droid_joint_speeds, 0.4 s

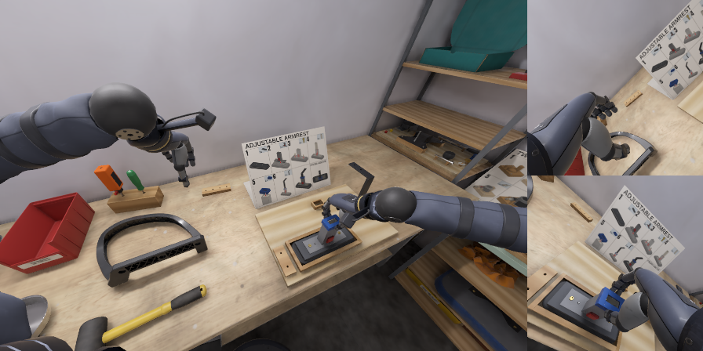R joints 95 58 -110 123 55 -47 49, 490 -168 166, 1 0 -100, 86 50 1, 29, tips 15 24 124, 24 69 125, 8 69 125, -10 43 56, -22 42 51. L joints 106 62 -80 131 74 -100 82, 452 248 360, 0 0 -100, -95 -31 0, 64, tips 15 -7 124, 21 -86 126, 4 -86 125, -13 -87 122, -28 -89 109. Torso joints 810. Base. Head 7 41. Camera 134 11 649, 75 10 -66, 13 -99 0

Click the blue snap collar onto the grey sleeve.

[-0.02, -0.01, 0.00, -0.01, -0.02, 0.01, 0.01, 0.85, 0.000, 0.000, 0.000, 0.000, 0.000, 0.000, 0.000, 0.000, 0.000, 0.000, 0.000, 0.000, 0.000, 0.000, 0.000, 0.00, 0.00, 0.00, -0.01, 0.00, 0.00, 0.00, 0.33, 0.000, 0.000, 0.000, 0.000, 0.000, 0.000, 0.000, 0.000, 0.000, 0.000, 0.000, 0.000, 0.000, 0.000, 0.000, 0.000, 0.000, 0.000, 0.000, 0.00, 0.00]
